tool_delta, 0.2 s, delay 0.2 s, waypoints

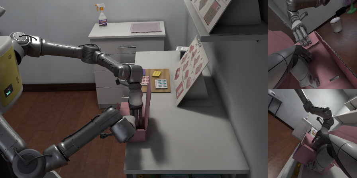R -66 821 1073, 6 93 37, 8 -37 92, 40, tips 14 25 134, 24 81 135, 7 81 135, -11 82 131. L -39 842 1216, 0 100 -1, -6 1 100, 73, tips 11 -6 133, 24 -95 135, 6 -95 134, -11 -97 131. Base. Camera 1659, -2 48 88, 100 5 0

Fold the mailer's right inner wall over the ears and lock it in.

R498496505510503498491t500506500i500498500m500497500r500500500 L502502512499500499498t500499500i501500500m501501501r500500500 B500500500
